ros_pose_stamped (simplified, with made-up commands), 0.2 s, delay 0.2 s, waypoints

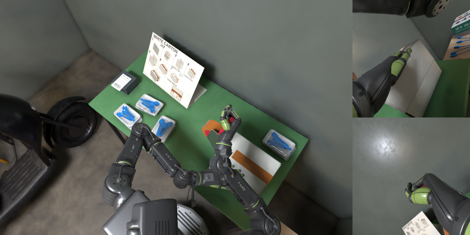R 532 126 503, 39 90 21, 90 -42 10, 0, tips 37 66 101, 21 42 64, 5 40 64, -10 36 61, -22 34 60. L 377 -35 171, 35 -28 -90, -67 59 -44, 29, tips 56 -104 74, 27 -143 97, 4 -153 102, -18 -145 98, -40 -125 83. Base. Camera 110 -99 1311, 29 36 -89, 68 -73 -7
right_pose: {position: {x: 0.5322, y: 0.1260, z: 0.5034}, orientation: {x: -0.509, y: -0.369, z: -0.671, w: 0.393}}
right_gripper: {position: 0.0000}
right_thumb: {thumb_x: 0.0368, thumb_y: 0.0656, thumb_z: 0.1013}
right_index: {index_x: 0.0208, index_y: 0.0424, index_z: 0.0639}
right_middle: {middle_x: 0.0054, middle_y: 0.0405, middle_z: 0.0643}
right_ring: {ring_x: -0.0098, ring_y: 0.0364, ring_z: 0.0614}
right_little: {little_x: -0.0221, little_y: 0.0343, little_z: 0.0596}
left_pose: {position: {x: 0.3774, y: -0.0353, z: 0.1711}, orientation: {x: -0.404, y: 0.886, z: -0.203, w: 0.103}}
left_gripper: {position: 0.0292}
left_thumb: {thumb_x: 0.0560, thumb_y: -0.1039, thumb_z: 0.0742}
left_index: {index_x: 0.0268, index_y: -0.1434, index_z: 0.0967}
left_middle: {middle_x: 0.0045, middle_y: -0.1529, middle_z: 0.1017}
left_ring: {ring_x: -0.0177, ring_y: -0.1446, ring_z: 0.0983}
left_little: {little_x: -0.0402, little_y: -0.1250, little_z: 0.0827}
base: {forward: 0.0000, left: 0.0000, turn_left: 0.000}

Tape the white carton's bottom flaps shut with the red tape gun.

right_pose: {position: {x: 0.5371, y: 0.0622, z: 0.5234}, orientation: {x: -0.484, y: -0.329, z: -0.689, w: 0.427}}
right_thumb: {thumb_x: 0.0338, thumb_y: 0.0676, thumb_z: 0.1003}
right_index: {index_x: 0.0215, index_y: 0.0462, index_z: 0.0567}
right_middle: {middle_x: 0.0059, middle_y: 0.0423, middle_z: 0.0594}
right_ring: {ring_x: -0.0100, ring_y: 0.0425, ring_z: 0.0492}
right_little: {little_x: -0.0224, little_y: 0.0402, little_z: 0.0440}
left_pose: {position: {x: 0.3754, y: -0.0316, z: 0.1575}, orientation: {x: -0.415, y: 0.890, z: -0.174, w: 0.079}}
left_gripper: {position: 0.0143}
left_thumb: {thumb_x: 0.0561, thumb_y: -0.1042, thumb_z: 0.0743}
left_index: {index_x: 0.0258, index_y: -0.1327, index_z: 0.1069}
left_middle: {middle_x: 0.0035, middle_y: -0.1407, middle_z: 0.1139}
left_ring: {ring_x: -0.0187, ring_y: -0.1385, ring_z: 0.1043}
left_little: {little_x: -0.0402, little_y: -0.1252, little_z: 0.0827}
base: {forward: 0.0005, left: 0.0004, turn_left: 0.000}
